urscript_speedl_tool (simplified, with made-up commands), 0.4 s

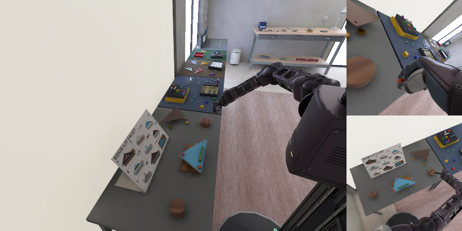R 274 693 974, 0 100 0, -32 0 95, 8, tips 12 28 105, 20 47 106, 4 50 105, -8 33 51, -18 33 46. Base. Camera 1501, -2 59 81, 100 3 0

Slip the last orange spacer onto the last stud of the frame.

speedl(in_tool([0.043, -0.050, -0.149, 0.00, -0.02, -0.17]), a=5)
rq_move(255)
set_thumb([0.000, 0.000, 0.000])
set_index([0.000, 0.000, 0.000])
set_middle([0.000, 0.000, 0.000])
set_ring([0.000, 0.002, -0.008])
set_little([-0.002, 0.002, -0.007])
set_base([0.000, 0.000, 0.000])
